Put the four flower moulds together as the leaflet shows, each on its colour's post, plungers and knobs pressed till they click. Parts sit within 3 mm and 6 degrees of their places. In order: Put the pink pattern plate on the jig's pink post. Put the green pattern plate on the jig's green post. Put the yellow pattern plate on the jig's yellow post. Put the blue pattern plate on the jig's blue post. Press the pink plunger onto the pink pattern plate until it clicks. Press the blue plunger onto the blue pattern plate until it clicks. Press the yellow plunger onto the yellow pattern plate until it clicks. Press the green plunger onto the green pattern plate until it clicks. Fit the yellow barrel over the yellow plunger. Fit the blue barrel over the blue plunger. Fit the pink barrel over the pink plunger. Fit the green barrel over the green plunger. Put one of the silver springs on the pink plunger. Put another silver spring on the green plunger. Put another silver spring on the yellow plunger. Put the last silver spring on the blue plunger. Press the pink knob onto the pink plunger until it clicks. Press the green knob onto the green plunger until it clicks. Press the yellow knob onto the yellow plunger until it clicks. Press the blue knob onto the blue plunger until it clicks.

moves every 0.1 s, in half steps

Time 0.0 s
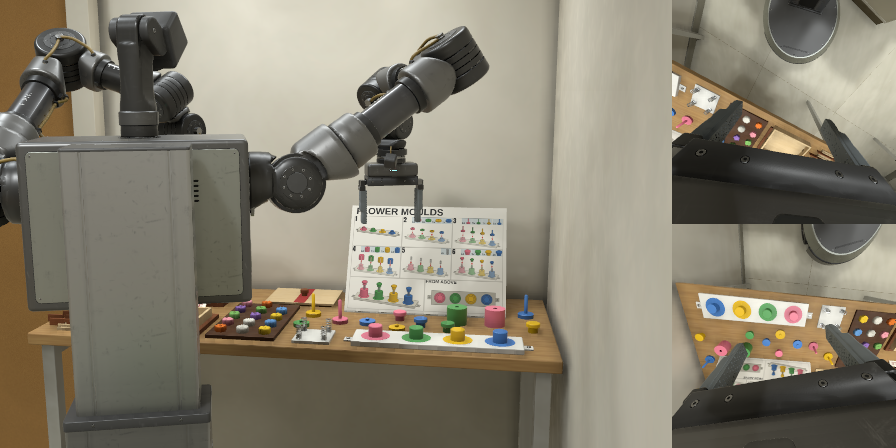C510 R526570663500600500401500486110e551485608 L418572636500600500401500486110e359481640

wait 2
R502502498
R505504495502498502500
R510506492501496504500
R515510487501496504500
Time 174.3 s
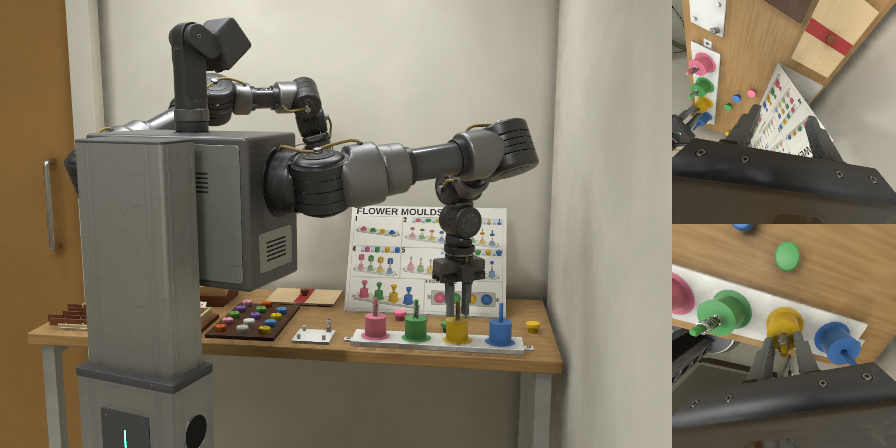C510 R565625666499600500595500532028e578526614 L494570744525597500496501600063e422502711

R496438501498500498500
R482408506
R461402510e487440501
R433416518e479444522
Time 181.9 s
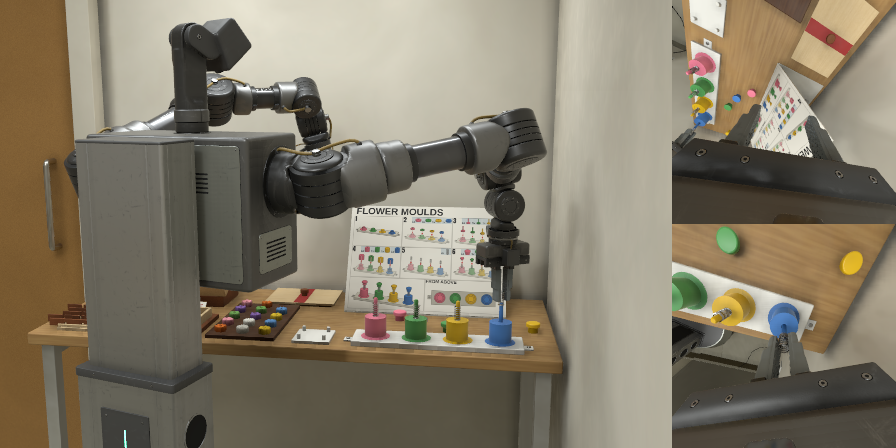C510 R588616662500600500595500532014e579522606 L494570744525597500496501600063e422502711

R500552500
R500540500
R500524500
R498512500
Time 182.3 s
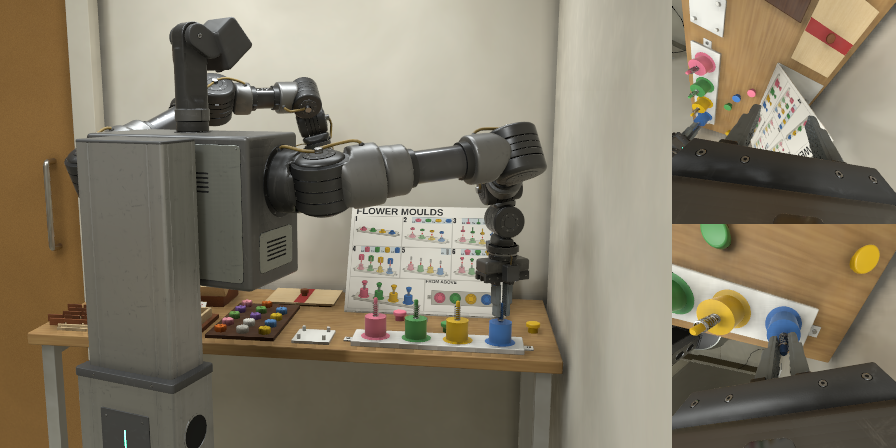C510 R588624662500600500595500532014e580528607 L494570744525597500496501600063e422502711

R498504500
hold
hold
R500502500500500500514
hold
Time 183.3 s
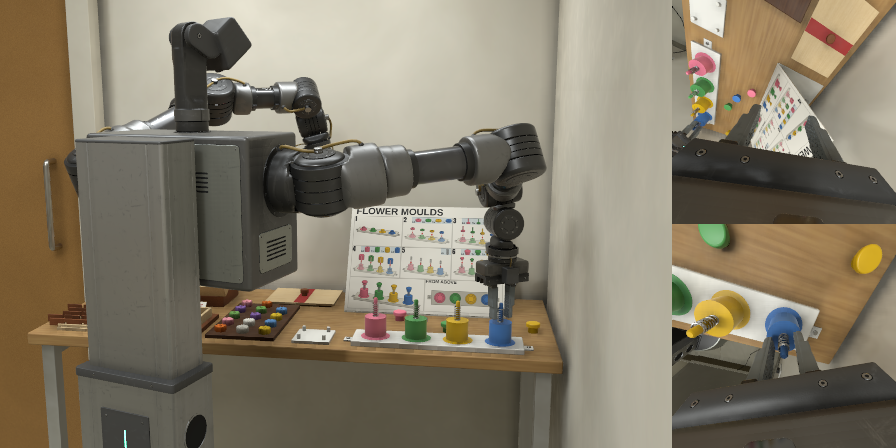C510 R588625662500600500595500532028e580528607 L494570744525597500496501600063e422502711

R498442502
R489414512500498500500
R475410523500496500500
R455422546500494500500
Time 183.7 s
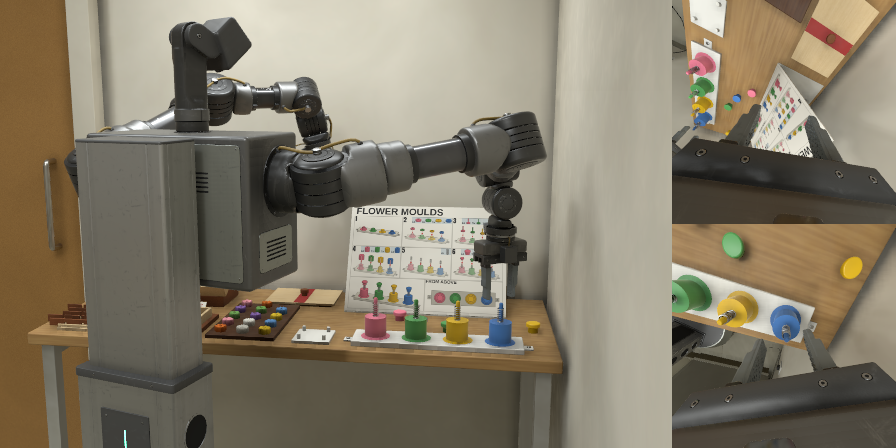C510 R587611664500600500594500533053e579521607 L494570743525597500496501600063e422502711

R437444566498494500500
R426468578498494500500
R422480586500494500500
R421490583500492502500e460488583
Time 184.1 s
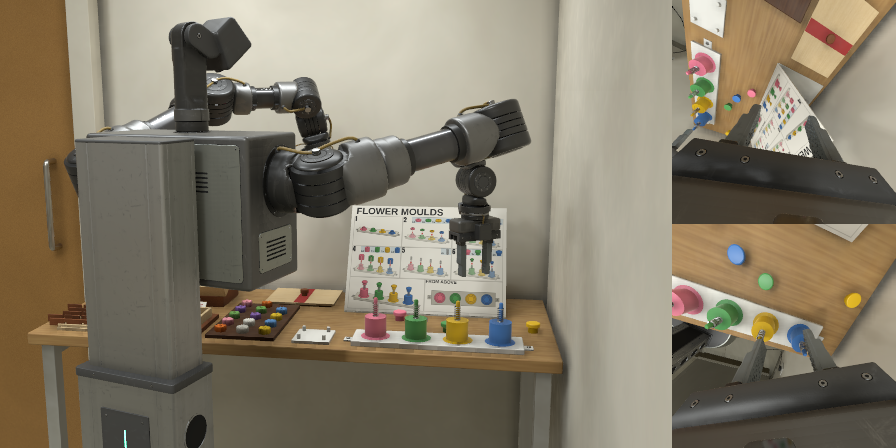C510 R573603678500600500593500537053e574516619 L494570744525597500496501600063e422502711

R419494583500492502500e453488584
R421498581500494500500
R419504583500494500500
R421514583500494500500
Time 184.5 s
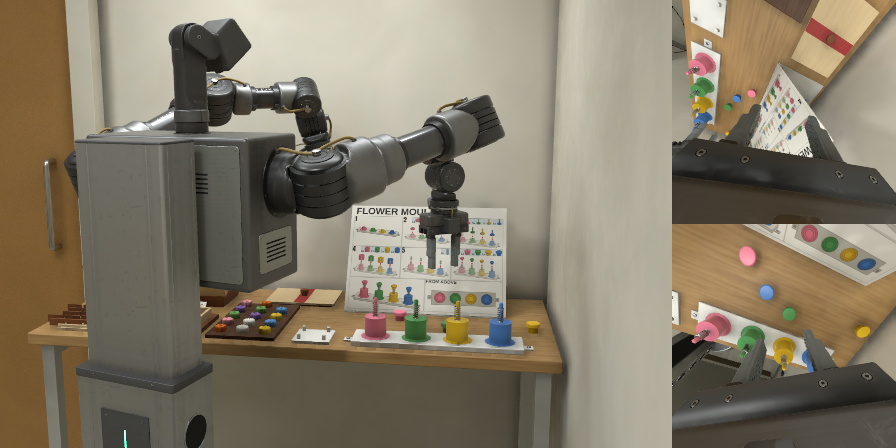C510 R558603694500600500591500541053e564515636 L494570743525597500496501600063e422502711

R423524582500492500500
R428538577502492500500
R433552572502492500500
R442572559502494500500
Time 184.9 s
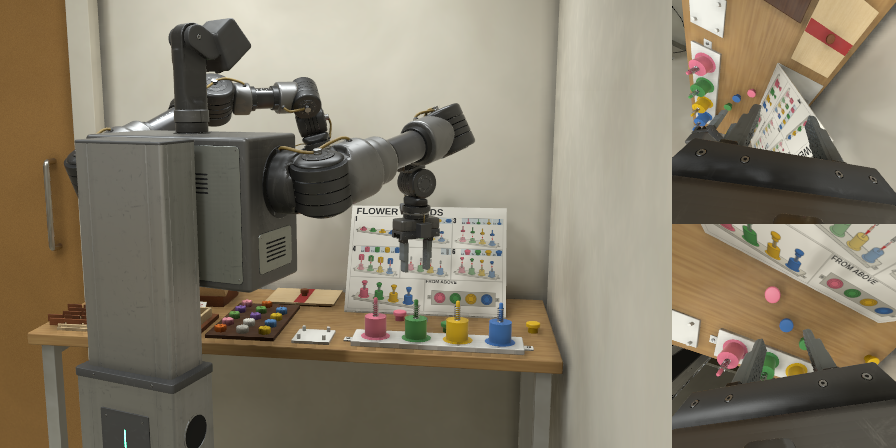C510 R543610709500600500589501546053e552521651 L494570744525597500496501600063e422502711

R455586548500494498500
R471592531500494498500
R484586517500494500500
R494566507
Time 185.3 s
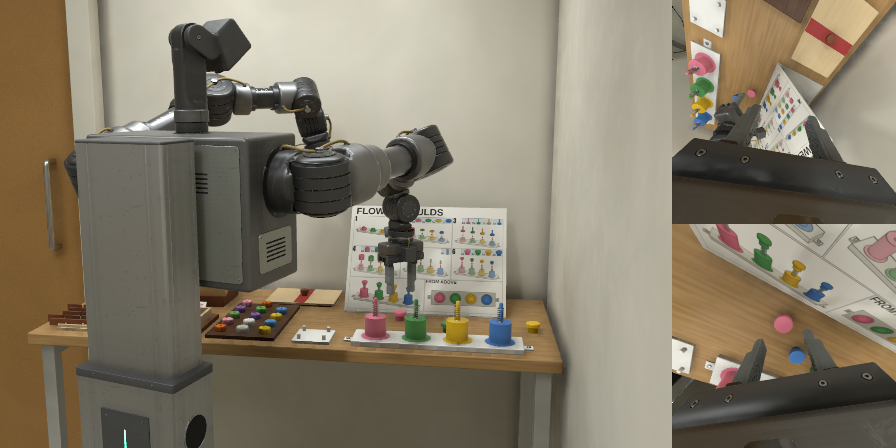C510 R536627716500600499587500550053e543533660 L494570744525597500496501600063e422502711

R500544502502498500500
R500522500
hold
hold
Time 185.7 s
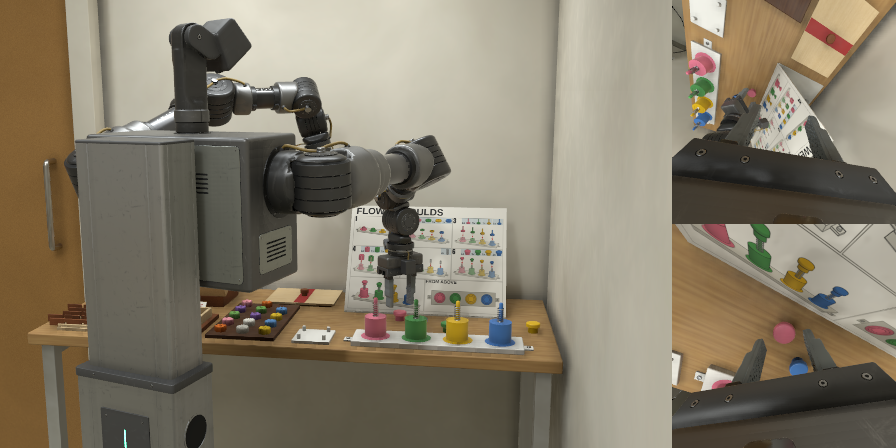C510 R536633716500600500586500550053e543537661 L494570744525597500496501600063e422502711

hold
hold
R500516500
R500532502
R500540502
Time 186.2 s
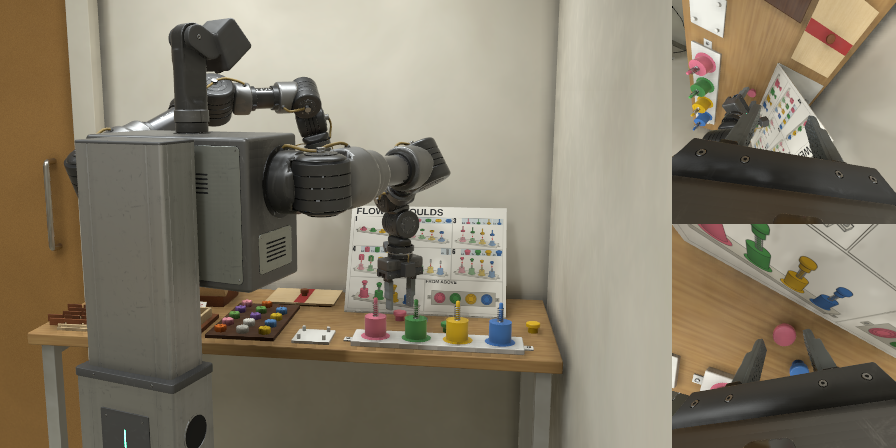C510 R536636716500600500586500550053e542539661 L494570744525597500496501600063e422502711

R502530502500500500467
R500520500
R500510498
R500506498
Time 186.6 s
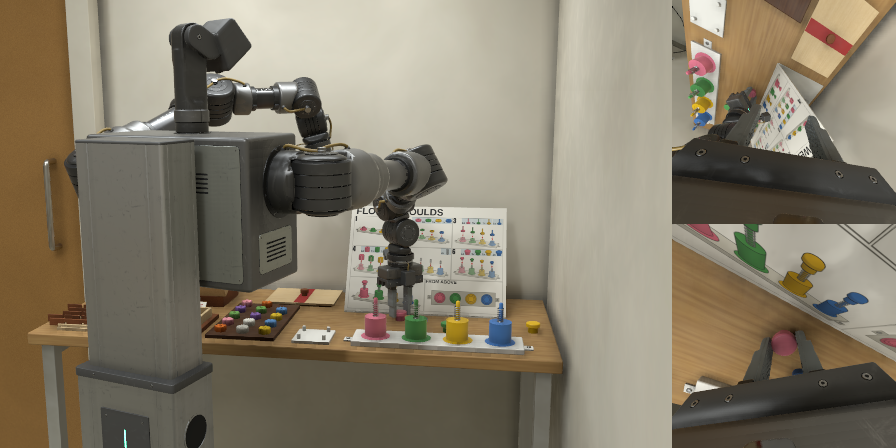C510 R536640717500600500586500550032e541542662 L494570744525597500496501600063e422502711

R500504498
hold
hold
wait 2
R500472498
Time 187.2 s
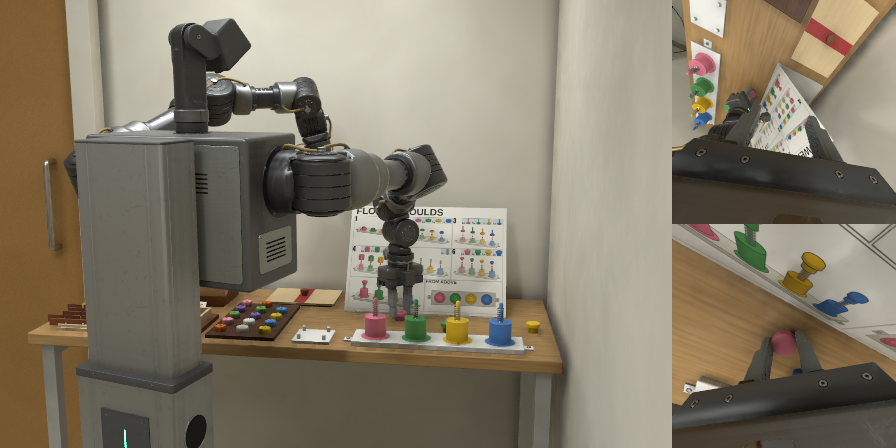C510 R536640717500600500586500550032e541542662 L494570744525597500496501600063e422502711

R498436498
R497400493
R490386479500500500500
R482386461
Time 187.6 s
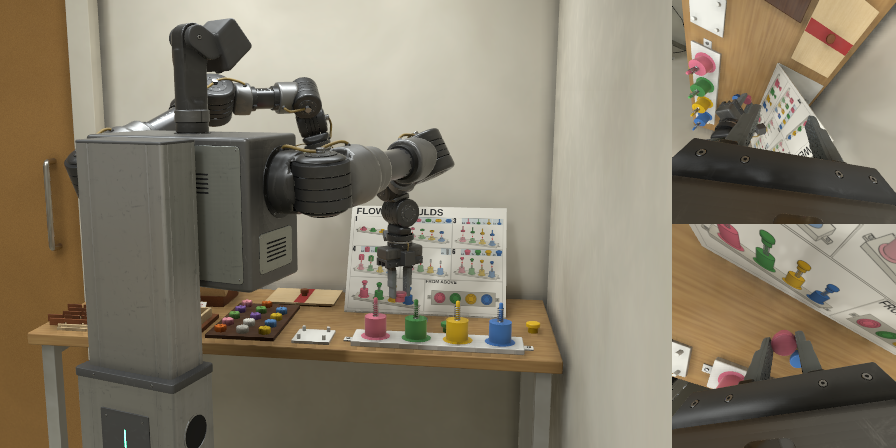C510 R536624715500600500586500550032e545531659 L494570744525597500496501600063e422502711

R475398444
R465424423e544434448
R459448405e540436445
R453474394e538452447
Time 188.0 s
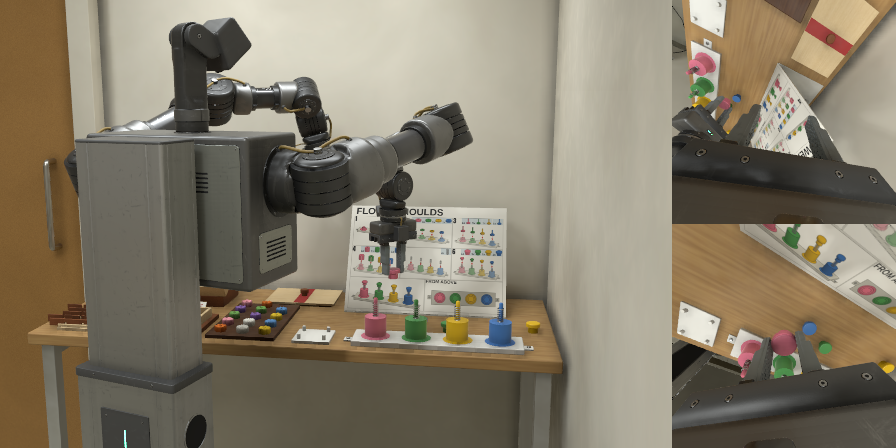C510 R530608702500600501586499550032e554517649 L494570744525597500496501600063e422502711

R452490391
R456500401
R462504412
R468508428
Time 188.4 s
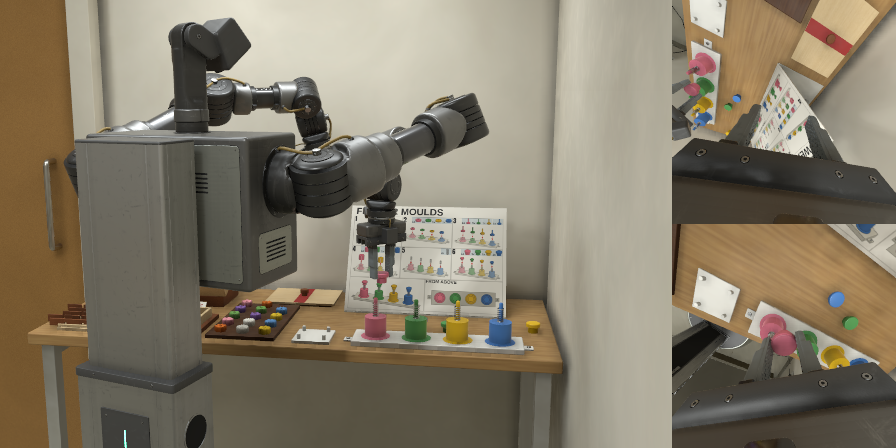C510 R522607682500600501586499550032e560514641 L494570744525597500496501600063e422502711

R475512446
R484516468
R492516488
R498514500
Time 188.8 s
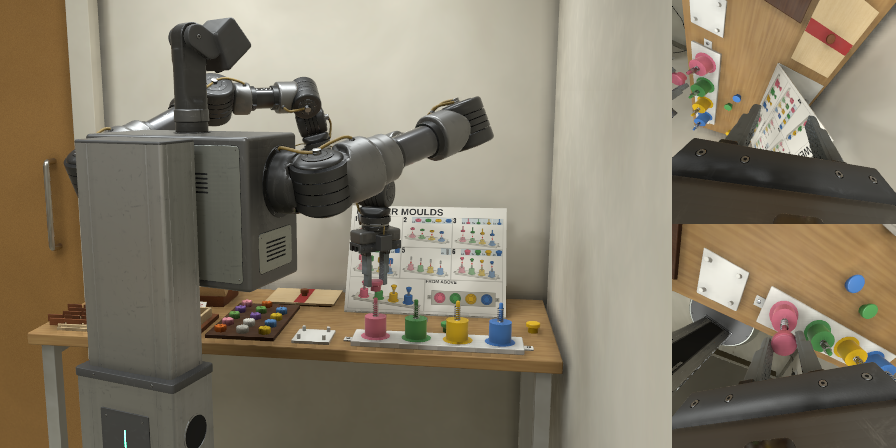C510 R518609675500600500586500550032e561516640 L494570744525597500496501600063e422502711

hold
hold
hold
hold
hold
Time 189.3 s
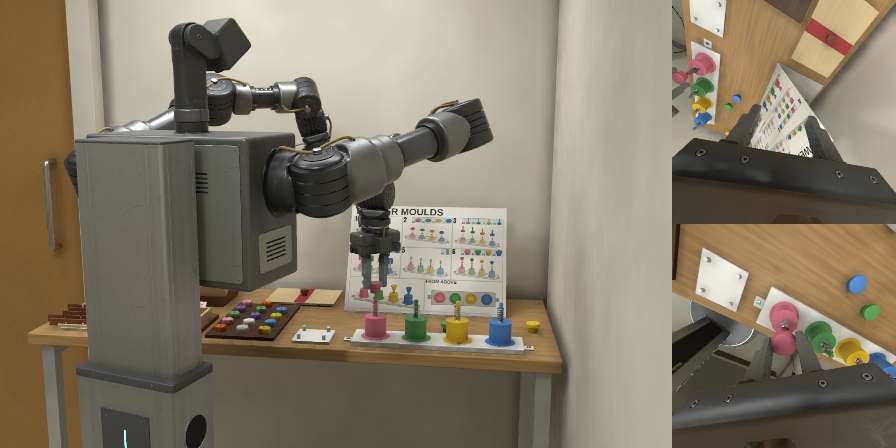C510 R518610675500600500586500550032e561517640 L494570744525597500496501600063e422502711

R500510498
R500520498
R500524498
R500520500
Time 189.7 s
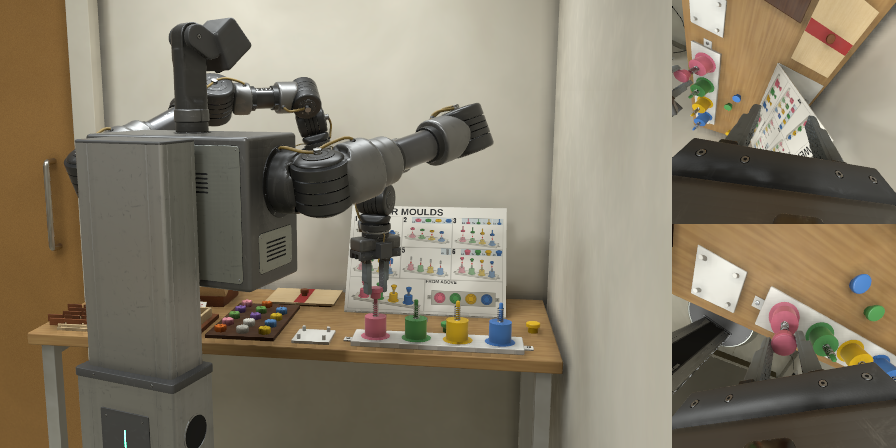C510 R518614675500600500586500550032e562519641 L494570744525597500496501600063e422502711

R500512500
hold
hold
hold
R500506500
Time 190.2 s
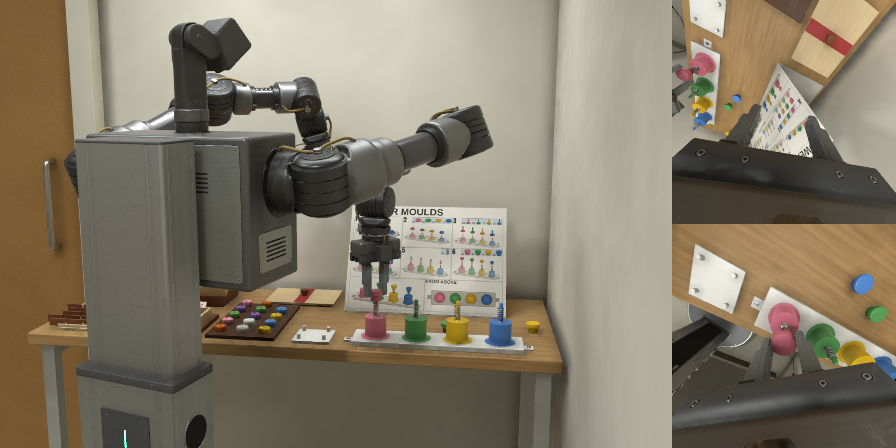C510 R518615675500600500586500550032e562520641 L494570744525597500496501600063e422502711

R500514500
R500522500
R500524500e496512507
R500532500
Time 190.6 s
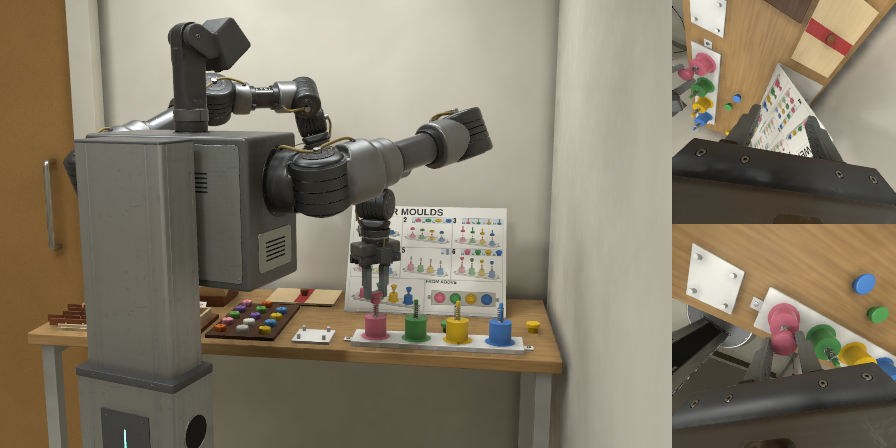C510 R518616675500600500586499550032e561521641 L494569743525597501496501600063e422502711

R500538500
R500538500 L503504505500500500500
L505504505
hold
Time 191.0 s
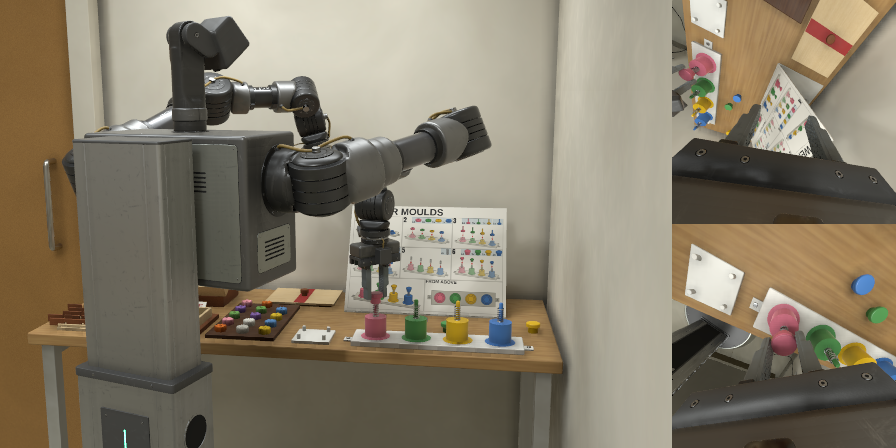C510 R518616675501600501586499550032e561521642 L494569743525597501496500600063e422502712

hold
R500516498
R500498498
R500494498
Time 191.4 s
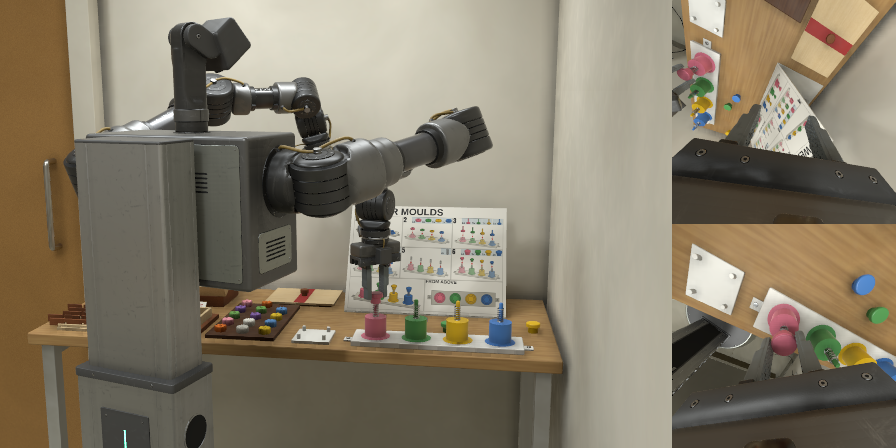C510 R518616675500600500586500550032e561521641 L494570744525597501496500600063e422502711

hold
hold
R498496500
R500498500 L500500498
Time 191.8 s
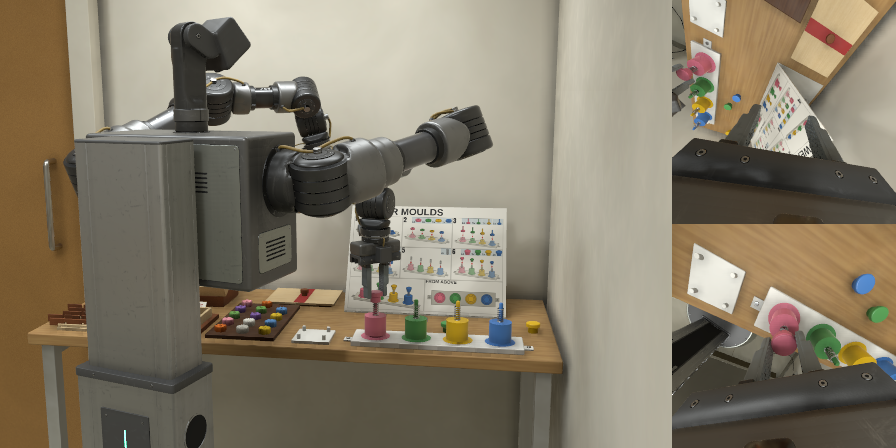C510 R518616675500600500586500550032e562520641 L494570743525597501496500600063e422502711

hold
L500502500
hold
hold
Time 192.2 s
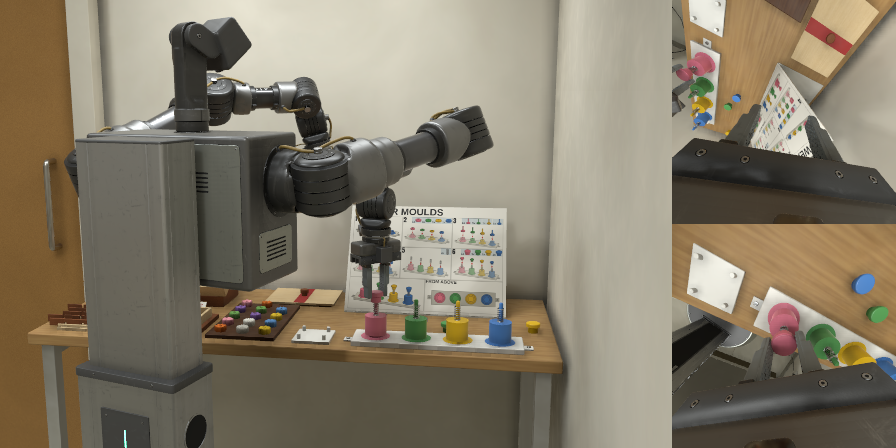C510 R518616675500600500586500550032e562520641 L494570743525597501496500600063e422502711

hold
hold
R500504500
R500506500500500500515
hold
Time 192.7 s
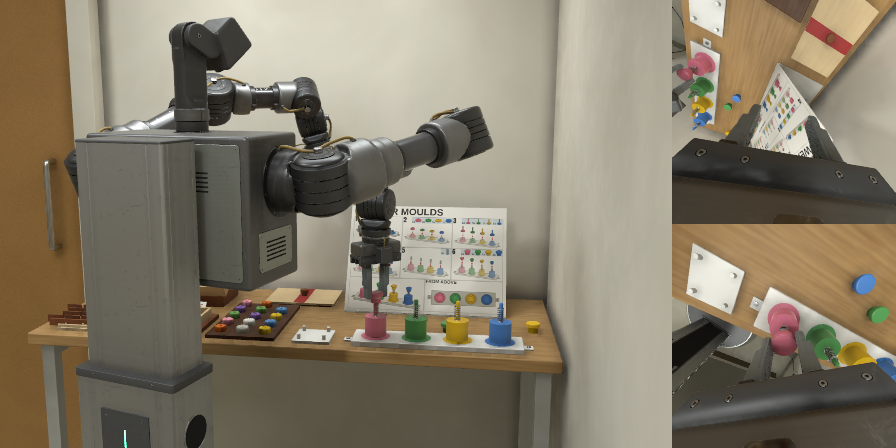C510 R518616675500600500586500550033e562521641 L494570744525597501496500600063e422502712

hold
hold
hold
hold
R500474500500500500505
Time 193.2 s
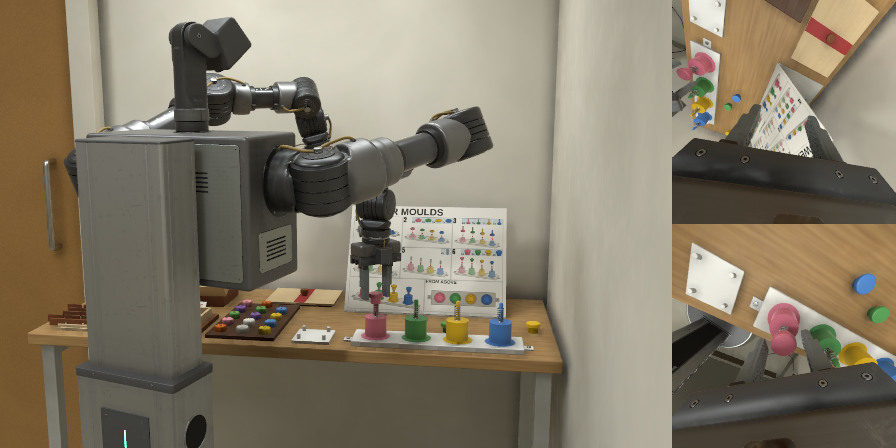C510 R518616675500600500586500550047e562521641 L494570744525597501496500600063e422502712

R508448502
R538438512
R573452524
R597470533
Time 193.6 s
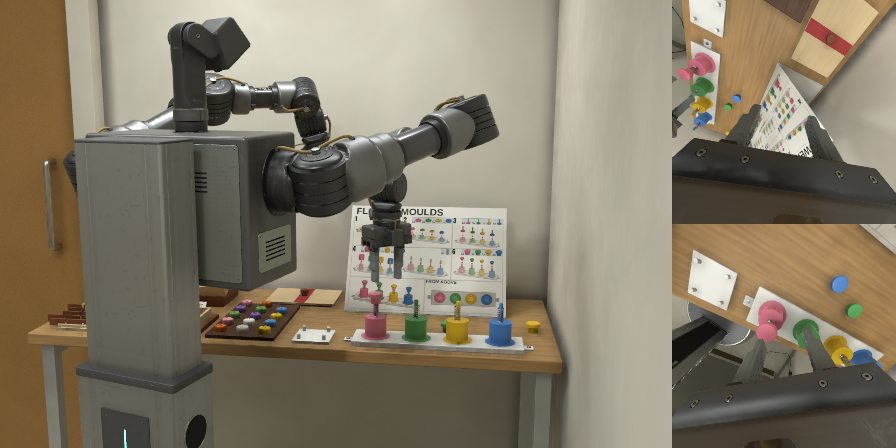C510 R527606678500600500586500550052e564514636 L494570743525597501496500600063e422502712

R607486535e517490469
R607500537
R605508537
R599528536
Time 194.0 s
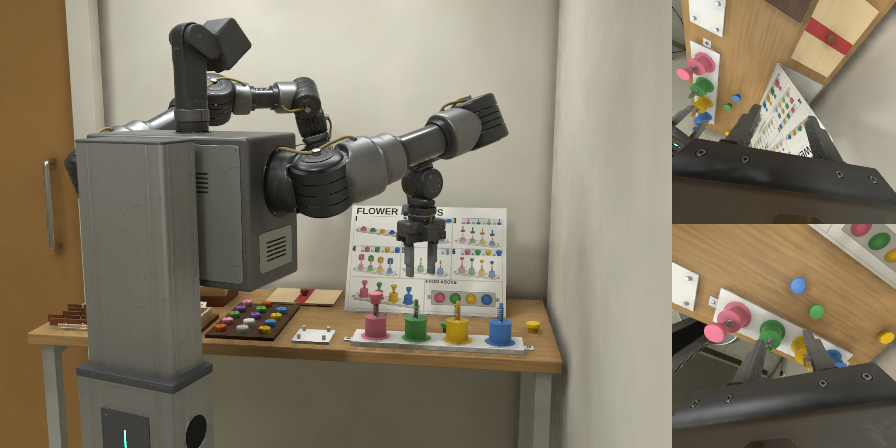C510 R548606685499600500586501550052e567514631 L494570744525597501496500600063e422502711

R593548532
R576574527
R557590520
R532594513
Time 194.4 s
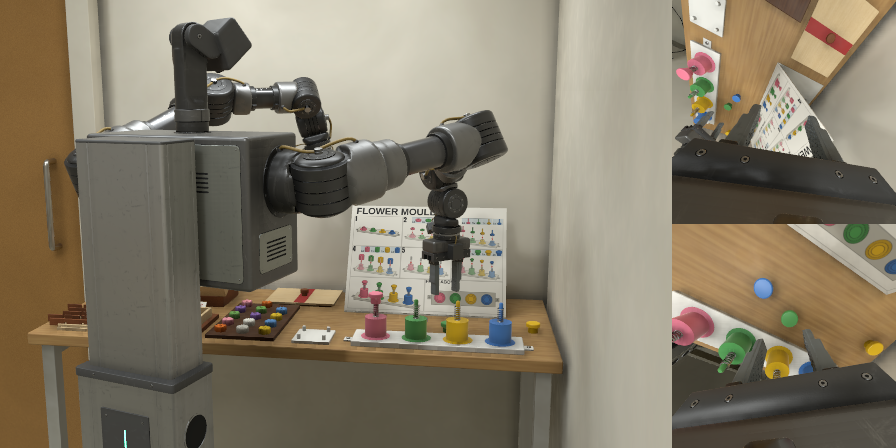C510 R562620690499600500586501550052e567523634 L494570744525597501496500600063e422502711

R517588508
R506568501
R500546500
R498522500
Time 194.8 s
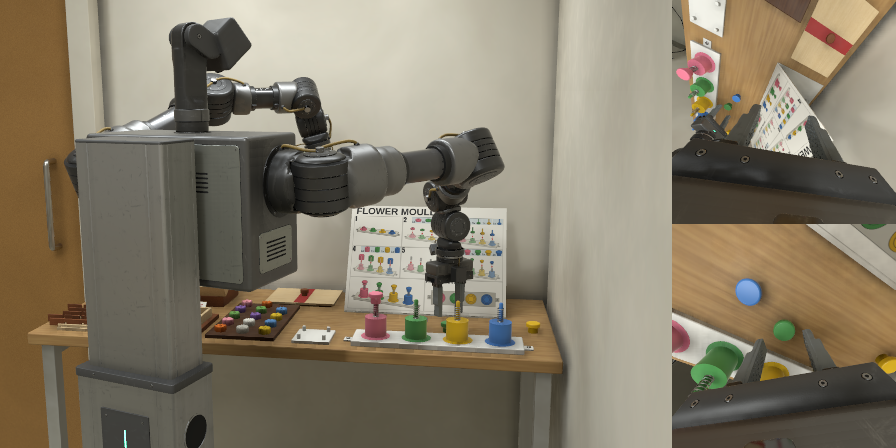C510 R563632691500600500586500550052e566532637 L494570744525597501496500600063e422502711

hold
hold
hold
hold
R499518504
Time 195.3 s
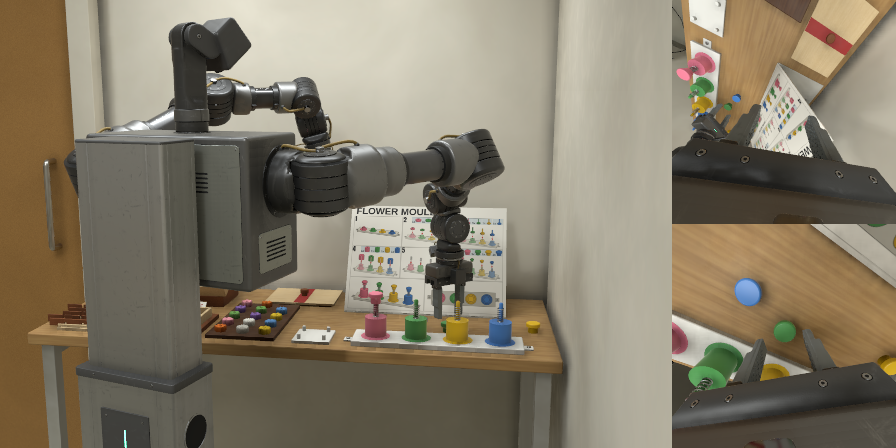C510 R563633691500600500586500550052e567533637 L494570743525597501496500600063e422502711

R501534506
R501540506
R499530504500500500468
R500520500
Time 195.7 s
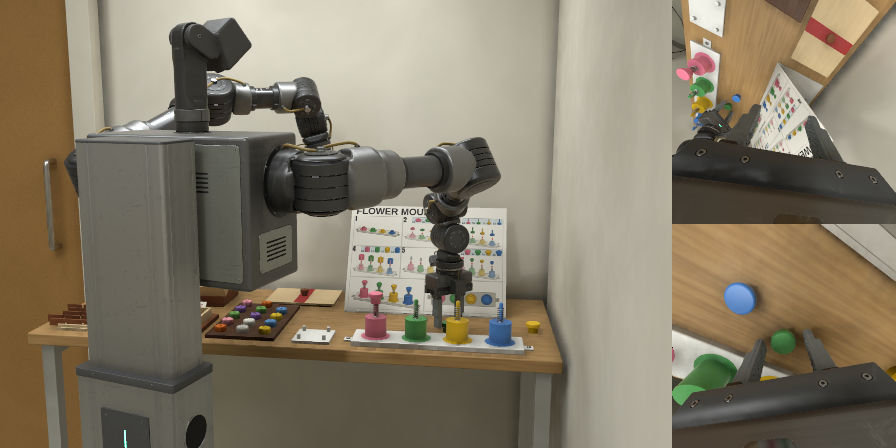C510 R563640692500600500586500550050e565537639 L494570744525597501496500600063e422502711

R498512498
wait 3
R500502500
hold
hold
R500472500
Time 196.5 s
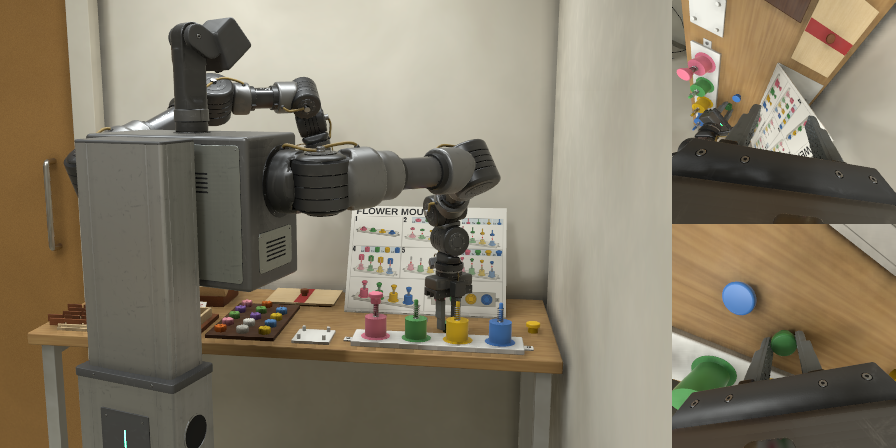C510 R563640691500600500586500550032e565538639 L494570743525597501496500600063e422502711

R498438500
R495402497e508428481
R488388489
R478384479
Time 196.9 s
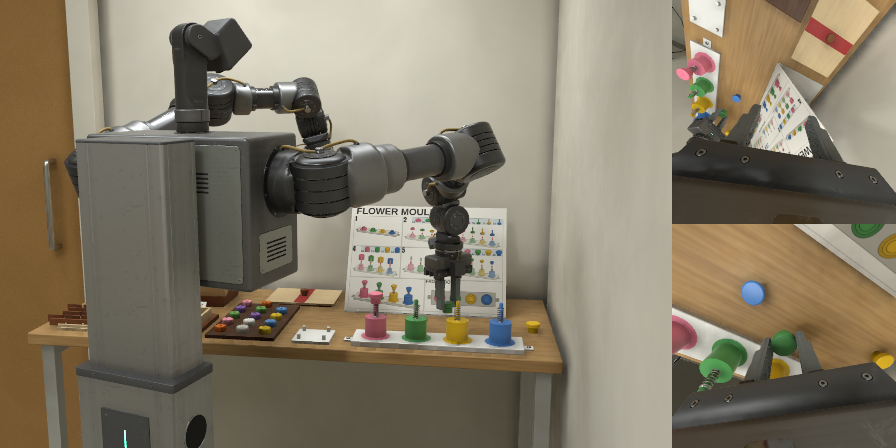C510 R562625691500600501586500550032e567527636 L494570744525597501496500600063e422502711

R466394466
R447420450
R434450437498500500500
R429478432
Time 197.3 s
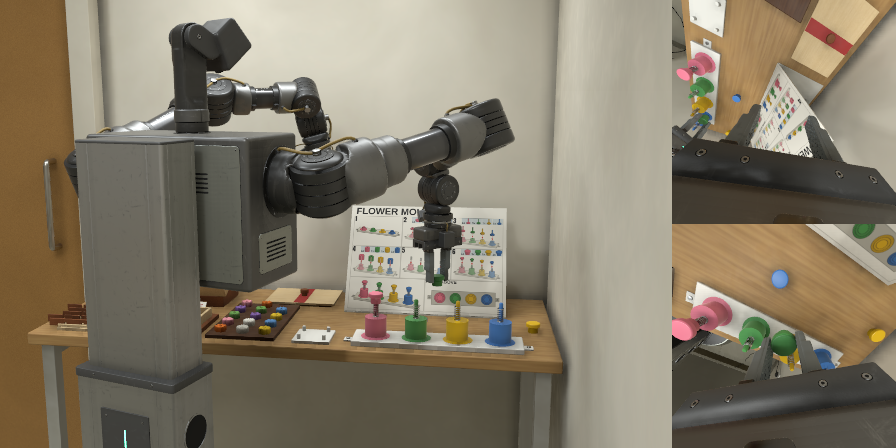C510 R553608682500600501586499550032e570516628 L494570743525597501496500600063e422502711

R434494437
R446506447
R459512463
R476516477
